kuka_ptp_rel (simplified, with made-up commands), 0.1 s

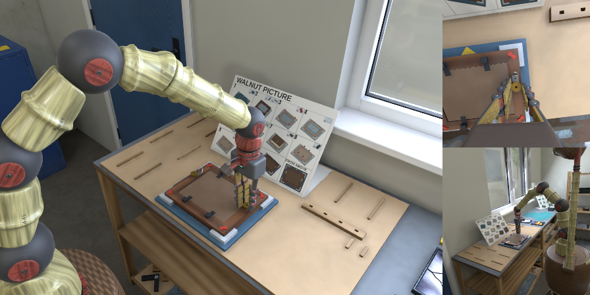R joints 18 12 30 88 -1 50 -11, 574 -180 855, 0 -1 -100, -11 -99 1, 23. Torso joints 80. Camera -37 -628 1597, 61 54 -58, 66 -75 -2

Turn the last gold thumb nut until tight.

PTP_REL {A1 0.03, A2 -0.05, A3 -0.02, A4 0.07, A5 0.09, A6 0.03, A7 -10.92}
GRIP(36.8)
